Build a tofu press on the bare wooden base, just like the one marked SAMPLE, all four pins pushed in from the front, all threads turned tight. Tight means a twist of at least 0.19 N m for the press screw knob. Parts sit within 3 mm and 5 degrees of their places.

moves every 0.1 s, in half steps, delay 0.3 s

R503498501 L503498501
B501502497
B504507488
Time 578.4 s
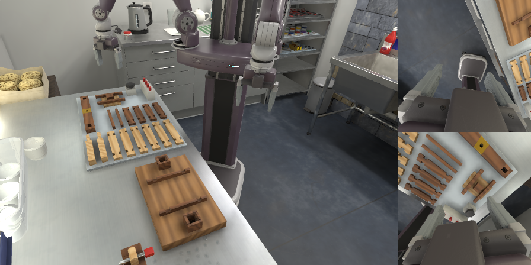C535 R402616536501600500404501529094e445505547 L550606433500600499404500529094e565505484

B508514476
B512520465
R506496499 L506502499 B515526455
B519532445
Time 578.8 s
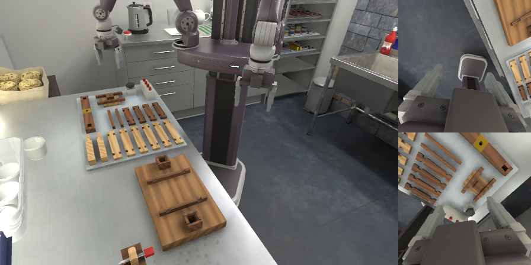C535 R403616539501600500406501533094e447505548 L547606431500600499405500533094e565505481

B522536437
B524539431
B526541427
B527543423
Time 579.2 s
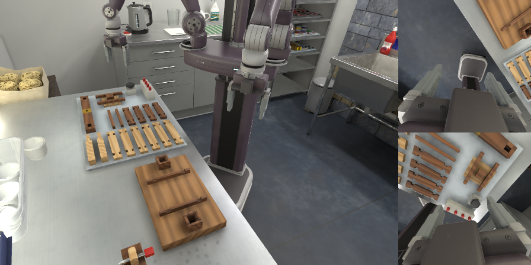C535 R412616549501600500412501548094e457505551 L537606419500600499412500547094e562505466

B528544422
B527544423
B526542425
B524539430
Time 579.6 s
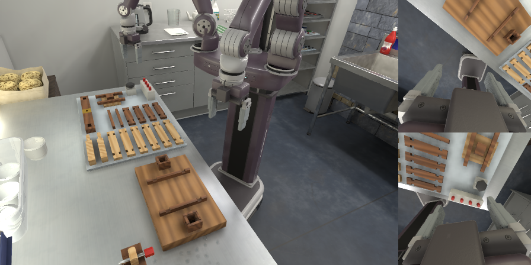C535 R427616561501600500425501566094e471505552 L519606405500600500425500566094e554505446

B522535437
B519531445
B516526455
B512521465
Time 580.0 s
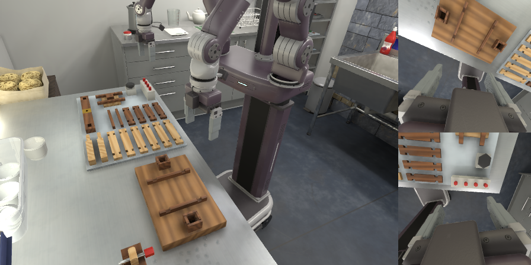C535 R443616568501600500441501581094e484505551 L500606396500600500441500580094e543505429

B508514476
B504507487
hold
hold
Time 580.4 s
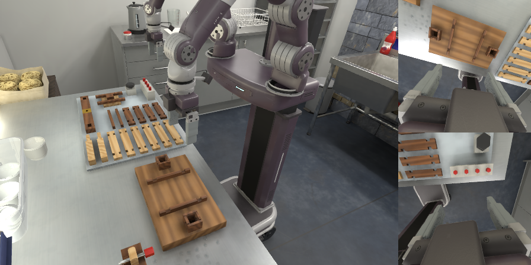C535 R452616570501600500450501587094e491505549 L489607393500600500450500587094e536505421

hold
hold
hold
R508506476500492500460 L500502504500506500460
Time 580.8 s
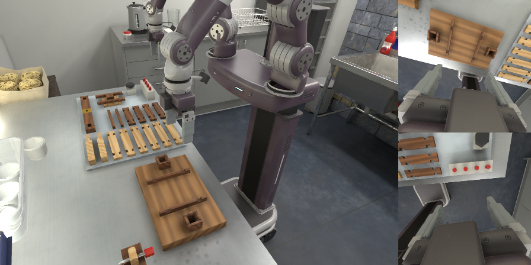C535 R452616571501600499451501587094e491505549 L489606394500600499451500587094e535505421

R514516454500484500460 L497502514500514500460
R519526432500474500462 L490506522500524500460
R523534412498464501500 L486508527500530500500
R527538400498458501500 L486510530500532500500
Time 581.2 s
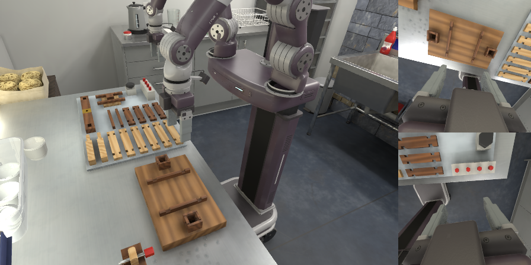C535 R454618566501600500446501584054e490505547 L488607395500600500455500589054e534505421

R526538399499456503500 L487508529501532502500
R526538399498454501500 L486508530501534502500
R527538400498452501500 L487508532500534500500
R526538401498448501500 L486508530500532500500
